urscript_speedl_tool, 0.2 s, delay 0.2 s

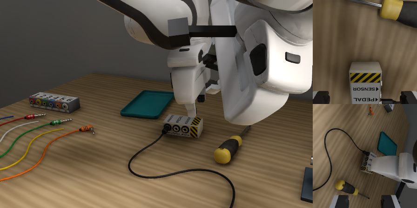R 80 124 442, -43 64 63, -1 -71 71, 36. L 87 263 658, 10 99 -4, -34 0 -94, 80. Camera 344, -1 37 93, 100 4 0

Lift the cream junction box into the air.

speedl(in_tool([0.000, 0.000, 0.000, 0.00, 0.00, 0.00]), a=5) # right
rq_move(139) # right
speedl(in_tool([-0.011, 0.001, 0.088, 0.00, 0.00, 0.00]), a=5) # left
rq_move(0) # left
